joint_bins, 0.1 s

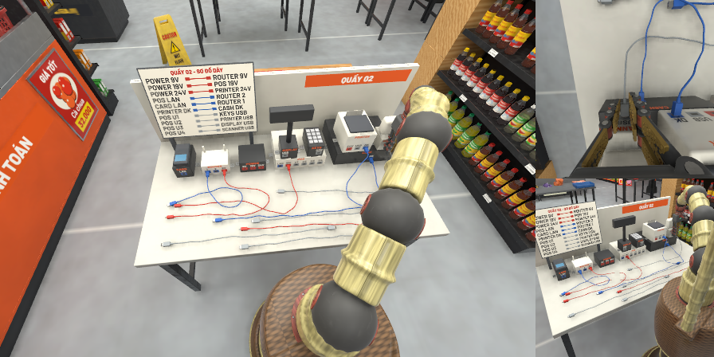R joints 52 58 10 46 0 66 -37, 524 -642 931, -1 0 -100, 27 96 0, 17. Torso joints 253. Base. Camera 42 158 1735, 54 -21 -82, -36 -93 0

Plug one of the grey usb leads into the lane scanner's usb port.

128 129 127 127 128 129 128 0 128 128 128 128
